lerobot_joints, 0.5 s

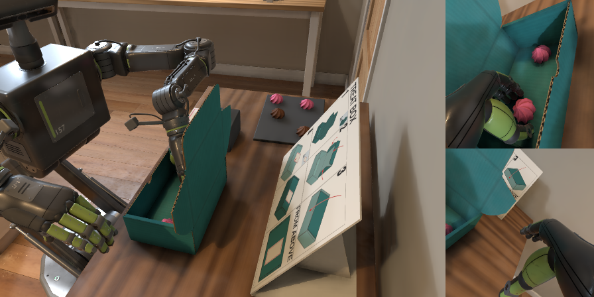R joints 87 74 -53 108 87 -76 16, 483 -333 185, 20 7 -98, 93 30 21, 96, tips 15 -12 123, 21 106 124, 4 106 125, -13 107 122, -28 104 102. L joints 93 25 -88 104 68 -65 46, 485 -29 20, -1 -1 -100, -79 62 0, 53, tips 15 -12 124, 21 -80 126, 4 -81 126, -12 -80 121, -28 -82 110. Torso joints 227. Base. Camera 874 -539 636, -38 69 -62, 89 45 -5
{"right_j1.pos": 87.3, "right_j2.pos": 74.0, "right_j3.pos": -52.8, "right_j4.pos": 107.6, "right_j5.pos": 86.6, "right_j6.pos": -75.8, "right_j7.pos": 15.9, "right_grip.pos": 100, "right_thumb_x.pos": 15.0, "right_thumb_y.pos": -12.0, "right_thumb_z.pos": 123.1, "right_index_x.pos": 21.1, "right_index_y.pos": 105.6, "right_index_z.pos": 124.2, "right_middle_x.pos": 4.0, "right_middle_y.pos": 106.3, "right_middle_z.pos": 125.3, "right_ring_x.pos": -12.5, "right_ring_y.pos": 106.7, "right_ring_z.pos": 121.6, "right_little_x.pos": -28.2, "right_little_y.pos": 104.4, "right_little_z.pos": 102.2, "left_j1.pos": 92.7, "left_j2.pos": 24.7, "left_j3.pos": -87.6, "left_j4.pos": 103.6, "left_j5.pos": 67.8, "left_j6.pos": -65.0, "left_j7.pos": 46.2, "left_grip.pos": 56, "left_thumb_x.pos": 14.8, "left_thumb_y.pos": -12.0, "left_thumb_z.pos": 124.3, "left_index_x.pos": 21.2, "left_index_y.pos": -80.1, "left_index_z.pos": 125.8, "left_middle_x.pos": 4.2, "left_middle_y.pos": -80.6, "left_middle_z.pos": 125.6, "left_ring_x.pos": -12.4, "left_ring_y.pos": -79.7, "left_ring_z.pos": 121.3, "left_little_x.pos": -27.9, "left_little_y.pos": -82.4, "left_little_z.pos": 109.6, "t1.pos": 226.9, "forward.pos": 0.0, "left.pos": 0.0, "turn_left.pos": 0.0}

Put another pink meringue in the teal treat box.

{"right_j1.pos": 87.3, "right_j2.pos": 74.0, "right_j3.pos": -52.8, "right_j4.pos": 107.6, "right_j5.pos": 86.6, "right_j6.pos": -75.7, "right_j7.pos": 15.9, "right_grip.pos": 100, "right_thumb_x.pos": 14.9, "right_thumb_y.pos": -12.0, "right_thumb_z.pos": 123.1, "right_index_x.pos": 21.1, "right_index_y.pos": 105.6, "right_index_z.pos": 124.3, "right_middle_x.pos": 3.9, "right_middle_y.pos": 106.3, "right_middle_z.pos": 125.3, "right_ring_x.pos": -12.6, "right_ring_y.pos": 106.7, "right_ring_z.pos": 121.6, "right_little_x.pos": -28.2, "right_little_y.pos": 104.3, "right_little_z.pos": 102.2, "left_j1.pos": 96.4, "left_j2.pos": 24.2, "left_j3.pos": -84.5, "left_j4.pos": 102.3, "left_j5.pos": 72.8, "left_j6.pos": -68.5, "left_j7.pos": 44.0, "left_grip.pos": 55, "left_thumb_x.pos": 14.8, "left_thumb_y.pos": -13.2, "left_thumb_z.pos": 124.3, "left_index_x.pos": 21.2, "left_index_y.pos": -80.2, "left_index_z.pos": 125.8, "left_middle_x.pos": 4.3, "left_middle_y.pos": -80.9, "left_middle_z.pos": 125.6, "left_ring_x.pos": -12.4, "left_ring_y.pos": -80.9, "left_ring_z.pos": 121.3, "left_little_x.pos": -27.8, "left_little_y.pos": -83.0, "left_little_z.pos": 109.5, "t1.pos": 226.9, "forward.pos": 0.0, "left.pos": -0.1, "turn_left.pos": 0.0}
